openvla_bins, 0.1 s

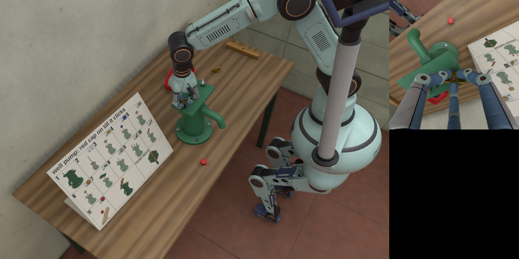R -40 -99 1233, 1 59 81, -100 -3 3, 13, tips 0 -14 146, 11 7 146, -15 9 146. Base. Camera 1897, 0 -60 -80

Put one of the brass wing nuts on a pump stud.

128 128 128 128 128 128 0 128 123 130 134 132 132 122 131 132 128 128 128
